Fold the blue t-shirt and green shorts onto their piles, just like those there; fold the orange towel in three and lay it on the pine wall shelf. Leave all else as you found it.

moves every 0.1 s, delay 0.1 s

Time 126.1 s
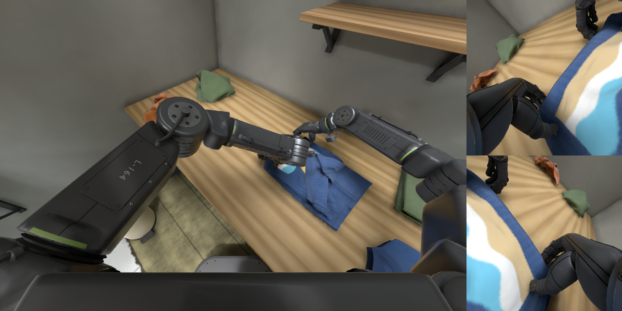C553 R574629366501600500425500566038t512513604i517563605m504563605r489564602l477564592e610572282 L536629339500600500532499405038t512487604i518436605m503437605r490436602l477435592e473556307 E500552

R502503497t500504500i500495500m500495500r500494500l500495500 L501503496t500496500i500505500m500505500r500505500l500505500
R502503497t500504500i500495500m500495500r500494500l500495500 L501503496t500496500i500506500m500505500r500505500l500505500e505497498
R503503497t500504501i500494500m500495500r500494500l500495500 L501503496t500496500i500506500m500505500r500505500l500505500
R503503497t500504501i500494500m500495500r500494500l500495500 L500503495i500506500m500506500r500505500l500505500
R503503497t500504501i500494500m500495500r500494500l500495500 L500503495t501496501i500506500m500505500r500505500l500505500
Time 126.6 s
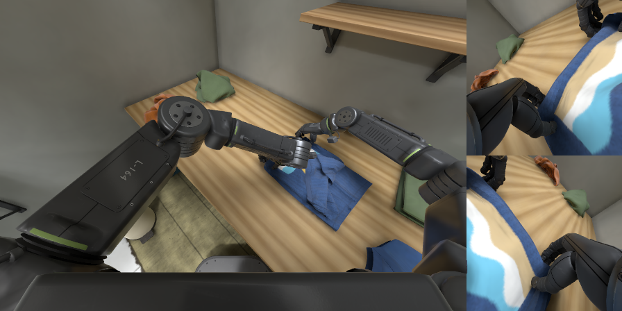C553 R575629365500600500425500566026t512518604i517556606m504555605r489555602l476556592e611573280 L537629337500600500532500405025t512482604i518444606m503444605r490444602l477443592e474556306 E500552

R503503497t500505500i500493500m500495500r500494500l500495500 L500503496i500506500m500506500r500505500l500505500
R503504496t500506500i500493500m500495500r500494500l500495500 L501503496t500497501i500507500m500506500r500505500l500505500
R503504496t500506500i500492500m500495500r500494500l500495500 L501504496t500495500i500508499m500506499r500505500l500505500
Rt500506500i500492499m500494500r500494499l501495500 L501504495t500494500i499509499m500506499r500506500l500505500
R503504497t500506500i500490498m500494500r500493499l501495500 L500504495t500494500i499509499m500506500r500506500l500505500e504498499
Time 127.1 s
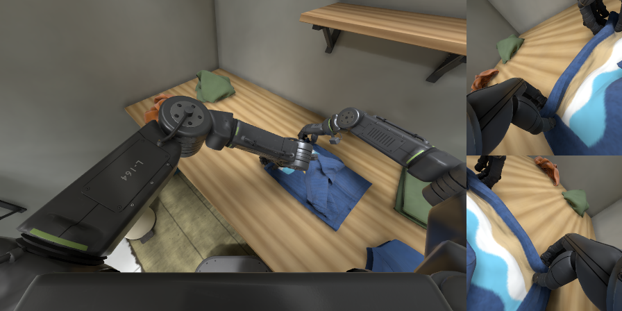C553 R576629364500600500425500566013t513524605i517549607m504548606r489547603l476548592e612572279 L537629336500600500532500405013t512477605i518450607m503452606r490452602l477451592e475555306 E500552

R503504497t500507499i500493498m500494499r501494500l500495500 L500504495t500494500i499504499m500506500r500506500l500505500
R504504496t500502499i500495498m500493499r501494500l500495500 L501504495t500499500i500504498m500507499r500506499l500505500
Rm500493499l500495500 L501504495m500508498r500506499l500505500
Rt500505499i500493498m500498499 Lt500487496i499512496m501506497l501504500
Rt501516496i499489496m500497497 Lt501477492i499516494m501507496
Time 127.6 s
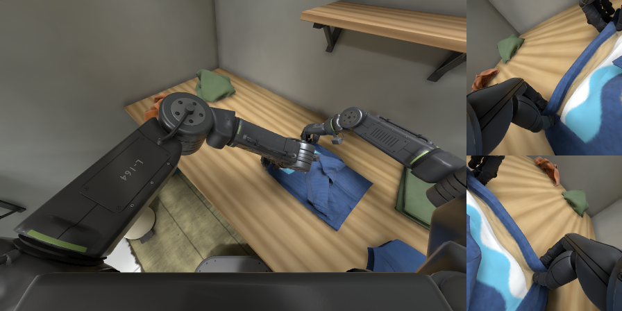C553 R577628363500600501425500566008t513523605i518545606m504542607r490539603l476541592e613572278 L538628334500600500532500405006t513475605i518455606m503457607r489459602l476458592e476553306 E500552

Rt502526492i498485494m500495496 Lt502470487i498519491m501508494
Rt503531487i497481491m500493495 Lm501508495l500501500
Rm501493496
Rt502530487m501492496 Lt502472488
hold
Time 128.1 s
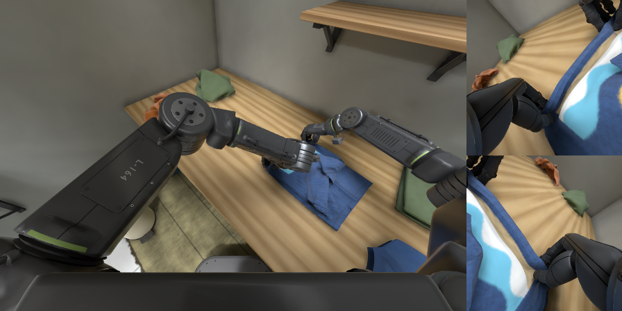C553 R577628363500600501425500566003t513527605i519544606m503542605r490539603l477540592e613572278 L538628334500600500532500405003t514472604i519455606m503457606r489460603l477460592e476553306 E500552

hold
Rt503529487
R501504499
hold
R501503498 L500502499
R501497496500501500500 L498496498500501500500
R501490494 L497489496501502500500e498485500
R500483492501502501500 L495482495502503501500e497479500
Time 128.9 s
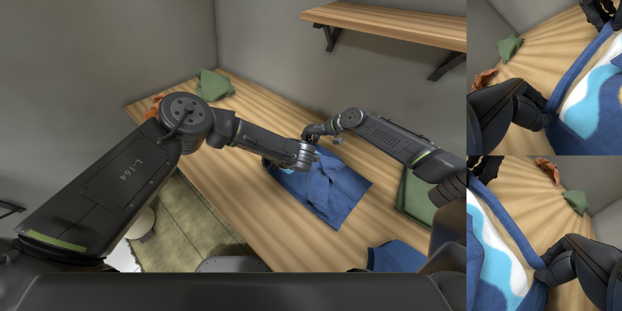C553 R577628362500600500425500566003t513528605i519544606m502542605r489540603l477540592e613572277 L537627334500600500532500405003t514471604i519455606m504457606r489460603l477460592e476553306 E500552

R499478490501502501500i497481491 L493476493502503501500e495474500
R497474489502503501500 L492473493502504501500e492476501
R496473489i497481491 L491472493502504500500e492474500
R495472490501503502500 L490472493502504500500e490475500
R494472490501503502500 L490472494502504501500e489475499
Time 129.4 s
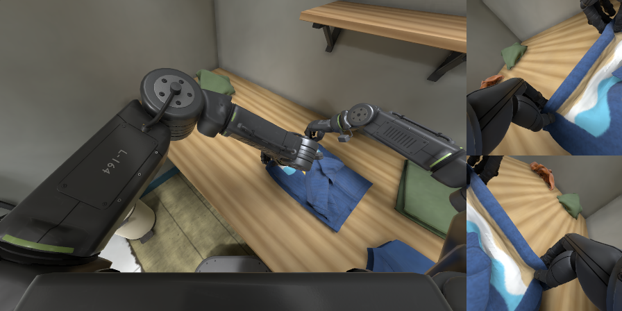C553 R577619358499600502427498568003t513528605i518543606m502542605r489540603l477540592e617568273 L535618331500600503526503404003t514471604i519455606m504457606r489460603l477460592e472544306 E500552

R493470490502503502500 L489471493502505501500e487476499
R492471490502503502500 L488472493502506501500e487476498
R494479492 L491480494
R496488496 L494489496
hold
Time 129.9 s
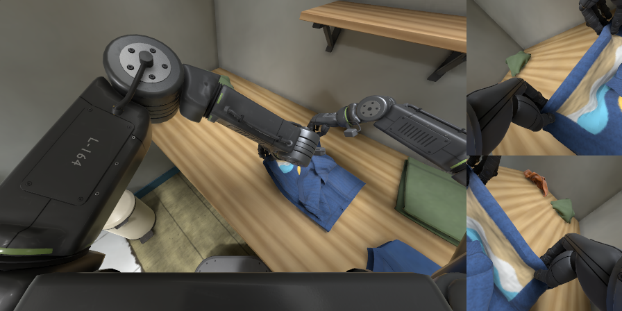C553 R574609355496600504430494571003t513527605i518543606m502542605r489540603l477540592e620564269 L531607329499600506520506402003t515471604i519454606m504457606r489460603l477460592e467533305 E500552

hold
hold
hold
hold
R495489496501502500500 L493490499502503500500
R490479493502504501500 L486481498503505500500
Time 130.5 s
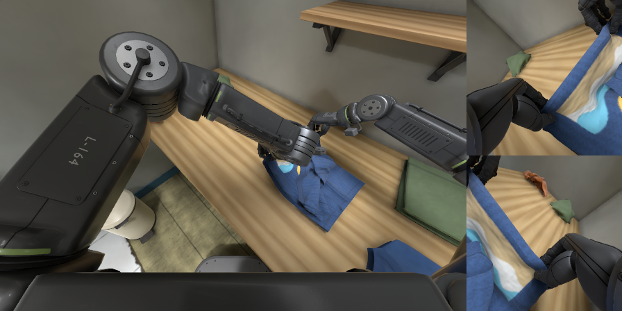C553 R574608354495600504430494571003t513527605i518543606m502542605r489540603l477540592e620564268 L531607329499600506520506402003t515471604i519454606m504457606r489460603l477460592e467532305 E500552

R485471490503505502500 L479473499504507500500
R481468489503505502500 L475470499504508500500
R479468489503505502500 L472470501504509500500e469470493
R477468490503506502500 L470470503504509501500e468467489
R476468490503506502500 L469471504503509501500e465469488
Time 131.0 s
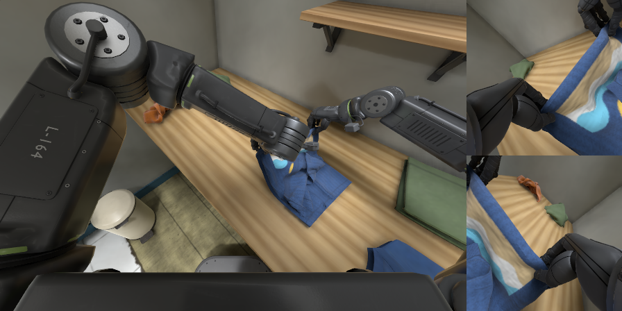C553 R568598351494600508435490575003t512528605i518543606m502542605r489540603l477540592e621561266 L523597329500599511510511401003t515471604i519454607m504457606r489460603l477460592e457524304 E500552

R475469490503506503500 L468470505503508501500
R474469490504506503500 L468471505503508501500
R474469490504506503500 L468471505504508500500
R475469490503506502500 L469472505504509500500
R475470491503506502500 L469472505504508500500
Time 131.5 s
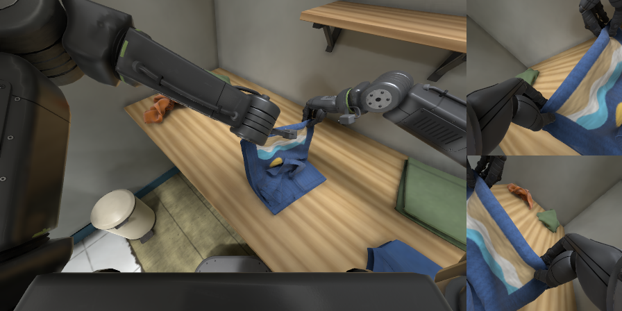C553 R558586348491599513442484580003t512528605i518543606m502542605r489540603l477540592e621558266 L511585332501599516498516401003t515471604i519454607m504457606r489460603l477460592e440514299 E500552

R475471491503506502500 L470473505504508500500e459490483
R475471492504506502500e494491512 L471473505504508499500e460491482
R475472492504506501500e493491514 L471473505504508499500
R474473493504506501500e493490516 L472474505503507499500
R474474493503505502500 L472475505503507500500
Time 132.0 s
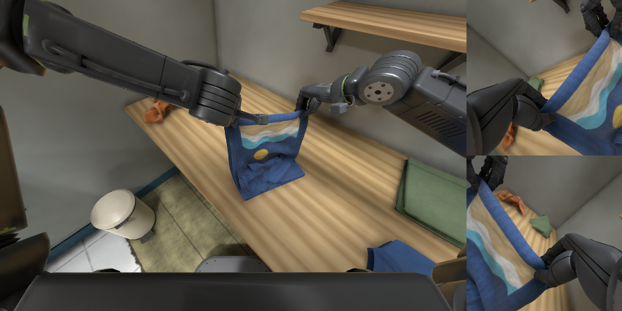C553 R548574345489598518449479584003t512528605i518543606m502542605r489540603l477540592e620555270 L499574335504598521486521403003t515471604i519454607m504457606r489460603l477460592e423510292 E500552

R475475494503505502500 L473477506503507500500
R476476494503505502500 L474478506504507499500
R477478495503505501500 L474479506503506499500
R477479495503505501500 L475479506503506499500
R478481495503505501500 L476481506503506499500
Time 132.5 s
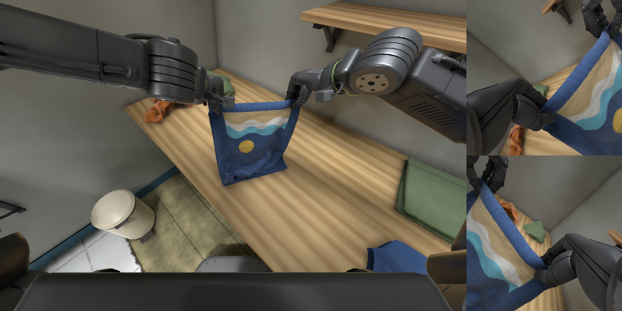C553 R538565343489597523457474586003t512528605i518543606m502542605r489540603l477540592e616552277 L488565338507597525477526406003t515471604i519454607m504457606r489460603l477460592e408510284 E500552

R479482496503504501500e486486516 L478482506503506500500
R480483496502504501500e488482513 L479483506503505500500
R481484497502504501500e488478511 L481484505502505500500
R484486497502504501500e490478508 L482486504502504499500
R489490497e494484504 L488490503
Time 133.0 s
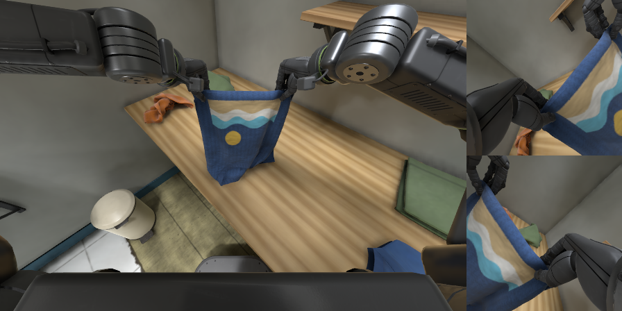C553 R530558342489596527462471588003t512528605i518543606m502542605r489540603l477540592e610546284 L480558340509596528470529409003t516471604i519454607m504457606r489460603l477460592e398513278 E500552

hold
hold
hold
Lm500509495
R500499499
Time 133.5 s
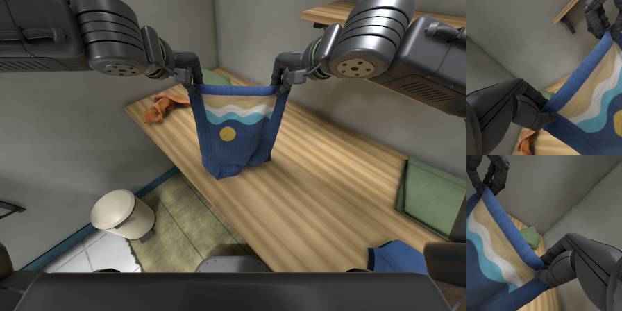C553 R526555341489595529465469588003t512528605i518543606m502542605r489540603l477540592e609541285 L477555342511595529467531411003t516471604i519454607m504457606r489460603l477460592e395514275 E500552

hold
R500498499 L499498498
R500493499e500494500 L499493498e501491500
R500485499e500486500 L500485499e501483500
R500476499e500478500 L500476499e501476500
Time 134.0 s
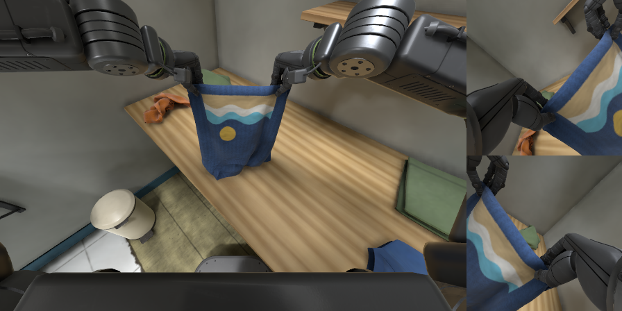C553 R526555341489595529465469588003t512528605i518543606m502542605r489540603l477540592e609541285 L477554342511595529467531411002t515471604i519454607m502457606r489460603l477460592e395514275 E500552

R500469498e499474500 L500469498e501474499
R500470498e499474500 L499470498e500475500
R500470498e500474500 L499471499e500474500
R500473499e500475500 L499473499e500474501
R500473499e500474500 L500473499e500474501
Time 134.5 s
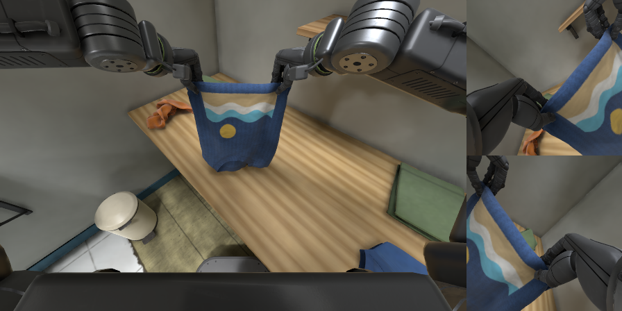C553 R526553341489595529465469588003t512528605i518543606m502542605r489540603l477540592e608541285 L477553342511595529467531411002t515471604i519454607m502457606r489460603l477460592e396513275 E500552

R500473499e500475500 L500473499e500474501
R500473498e500475500 L500473499e500474501
R500474498e500475500 L499473499e500474501
R500476499e501475500 L499475498e500475501
R501481499e502478499 L499481498e500477502
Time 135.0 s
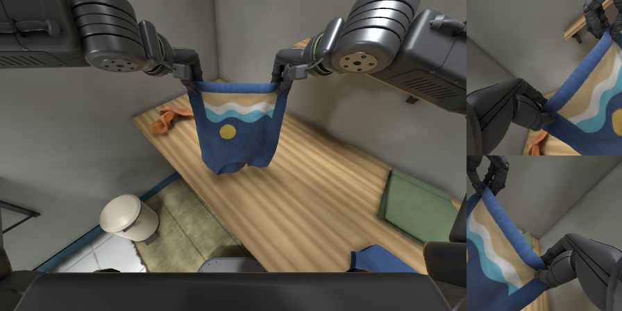C553 R526553341489595529465469588003t512528605i518543606m502542605r489540603l477540592e608541285 L477553342511595529467531411002t515471604i519454607m502457606r489460603l477460592e396513275 E500552

R501488499 L500489498
L500495499
hold
hold
hold
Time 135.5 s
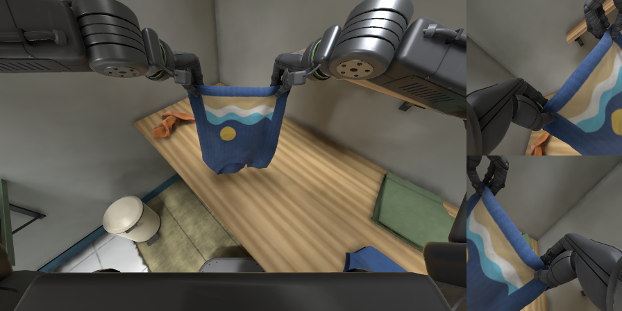C553 R526555341489595529465469588003t512528605i518543606m502542605r489540603l477540592e609542285 L477555342511595529467531411002t515471604i519454607m502457606r489460603l477460592e396514275 E500552

hold
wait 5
E502499
E513493
E528486
E536482
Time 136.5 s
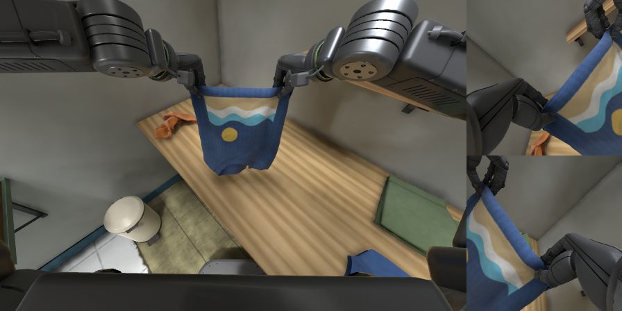C552 R529555341490595529467469589003t512528605i518543606m502542605r489540603l477540592e610542282 L479555342512595528465531411002t515471604i519454607m502457606r489460603l477460592e397514278 E501551

hold
hold
hold
hold
hold
hold
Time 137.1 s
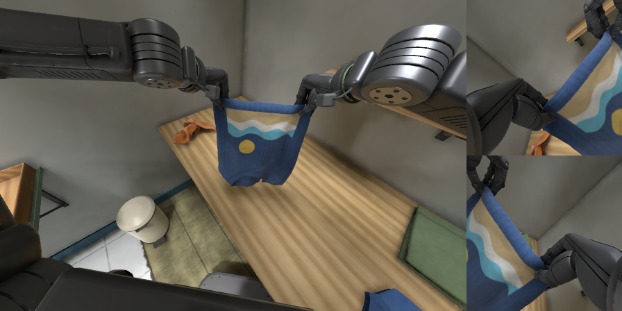C549 R541556336493595530477469592003t512528605i518543606m502542605r489540603l477540592e615543269 L492556343515595527455531416002t515471604i519454607m502457606r489460603l477460592e403515288 E508548

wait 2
B500501496
B499502489
B498502481
B497503475
B497505468
R500499498 B497506461
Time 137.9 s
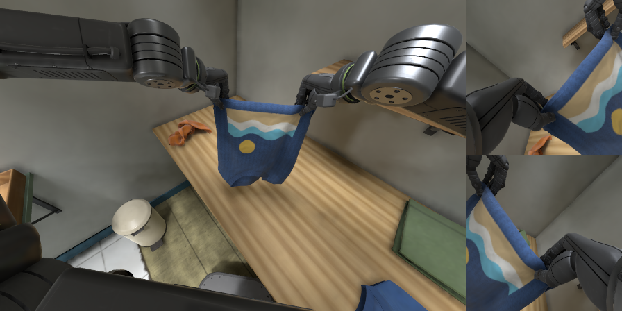C549 R541556336493595530477469592003t512528605i518543606m502542605r489540603l477540592e615543268 L492556343515595527455531416002t515471604i519454607m502457606r489460603l477460592e403515288 E508548

B496506454
B495507448
Li497521491 B495508442
B495509437
B494510432
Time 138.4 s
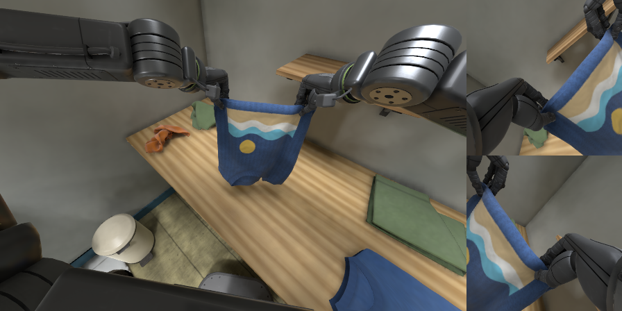C549 R541556336493595530477469592003t511528605i518543606m502542605r489540603l477540592e615543269 L492556343515595527455531416002t516470604i519454607m502457606r489460603l477460592e403515288 E508548

Lt501473488i498521491m502509496 B493511428
B493511424
Lm503509496 B493511421
Lt500472487 B493512418
B493512416
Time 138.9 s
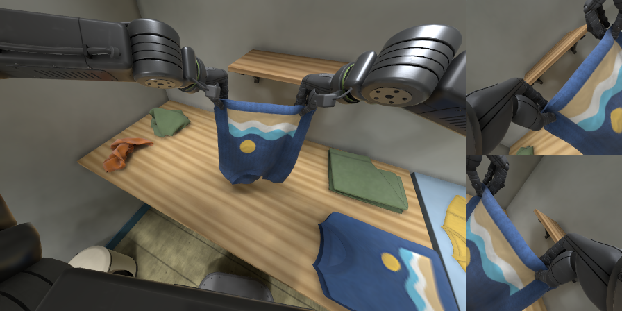C549 R541556336493595530477469592003t511528605i518543606m502542605r489540603l477540592e615543269 L492556343515595527455531416002t516471605i518455606m502458606r489460602l477460592e403515288 E508548

B493512415
Lm499509495 B493512414
B493513414
B492513414
B492512415
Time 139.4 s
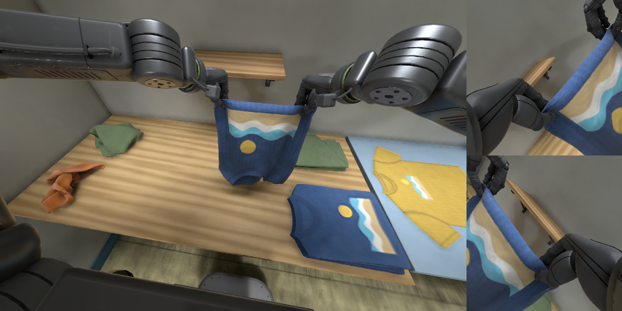C549 R541556336493595530477469592003t511528605i518543606m502542605r489540603l477540592e615543269 L492556343515595527455531416002t517471605i519455606m502458606r489461602l477460592e403515288 E508548

B493512417
B494512420
B493511423
B493510426
B494510430
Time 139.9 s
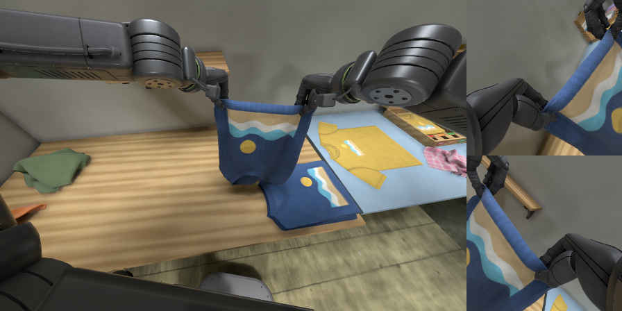C549 R541556336493595530477469592003t511528605i518543606m502542605r489540603l477540592e615543269 L492556343515595527455531416002t517471605i518455606m501459606r489461602l477460592e403515288 E508548

B495510435
B495509440
Lr500501500 B495507445
B495506451
B496506458
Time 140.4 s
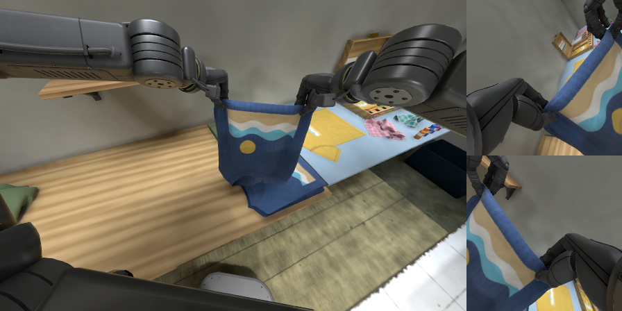C549 R541556336493595530477469592003t510528604i518543606m502542605r489540603l477540592e615543269 L492556343515595527455531416002t517471605i518455606m501459606r489461602l477460592e403515288 E508548

B497505465
B498504471
B498503478
B498502486
B499501493
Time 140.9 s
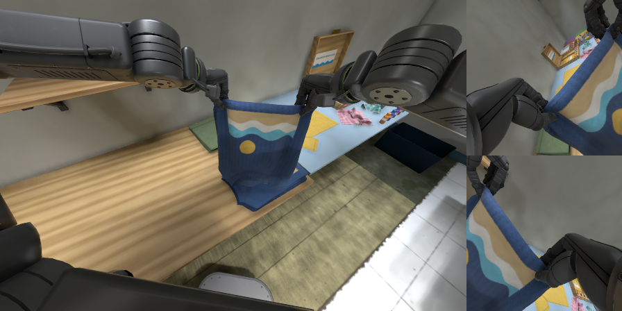C549 R541556336493595530477469592003t510528604i518543606m502542606r489540603l477540592e615543269 L492556343515595527455531416002t517471605i518455606m501459606r489462602l477460592e403515288 E508548

hold
hold
hold
hold
hold
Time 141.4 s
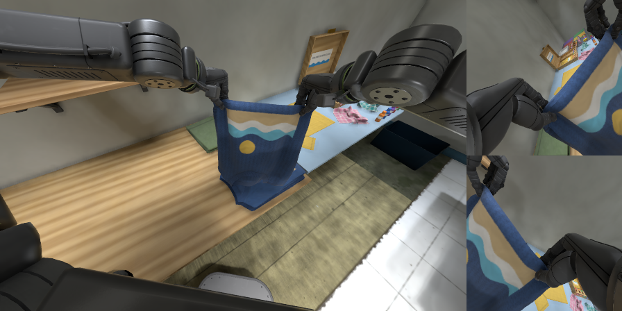C549 R541556336493595530477469592003t510528604i518543606m502542606r489540603l477540592e615543269 L492556343515595527455531416002t517471605i518455606m501459606r489462602l477460592e403515288 E508548

hold
hold
hold
hold
hold
hold
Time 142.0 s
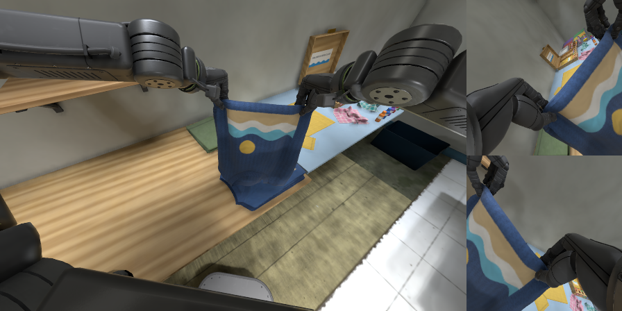C549 R541556336493595530477469592003t510528604i518543606m502542606r489540603l477540592e615543269 L492556343515595527455531416002t517471605i518455606m501459606r489462602l477460592e403515288 E508548

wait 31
R495500496500502500500 L496500500500502500500
R490500493499504500500e494491506 L492500502500505500500
R486501490499507500500e491485508 L488501504499508501500
R483501489499508500500e488478508 L486501505499509501500
R482501488499509500500e486474508 L485502505499510501500
R481502487499509500500e484473509 L485502506499510501500
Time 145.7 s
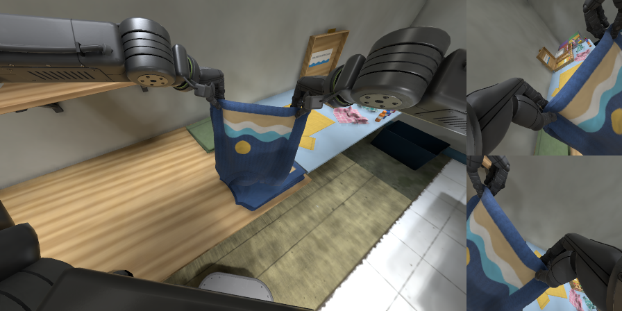C549 R537557334495595529483470594003t510528604i518543606m502542606r489540603l477540592e613539271 L489557344516596525449530419002t517471605i518455606m501459606r489462602l477460592e400518287 E508548

R481502486499510500500e481472510 L485502506500511501500
R479503486498510500500e477466509 L485502506500512501500
R478503485498511500500e472458506 L485503506499513501500
R477503485498511500500e467452502 L485504506499513501500
R477504484498512499500e463451500 L486504505499513501500
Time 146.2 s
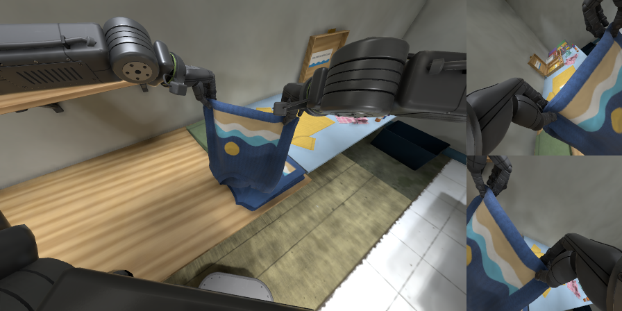C549 R529558329498596528497472596002t510528604i518543606m502542606r489540603l477540592e604526274 L483558347518596521436528428001t517471605i518455606m501459606r489462602l477460592e394523285 E508548

R477504485498512500500e459453499 L487504505499513501500
R477504485498512500500e456457498 L488504505499514501500
R477504485498512500500e454462498 L490504504499514501500
R477505485498512500500e453467498 L490505504499514502500
R477506485498513501500e453471497 L491505503499514502500
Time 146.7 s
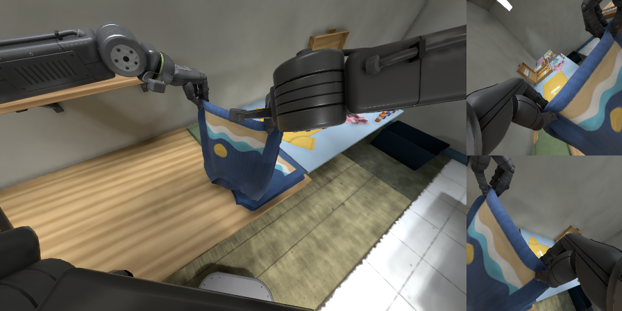C549 R519560323503597525513475596002t510528604i518543606m502542606r489540603l477540592e588506274 L478560350520597516423526442001t518471605i518456606m502459606r489462602l477460592e391529285 E508548

R477506485498512501500e454475495 L492506503499514503500
R478506485497512501500e454478493 L493506503499514503500
R479506486497511501500e455480492 L494506503499513503500
R480506487497511501500e456482490 L494506503499512502500
R481506488498510501500e459486491 L495506502499512502500
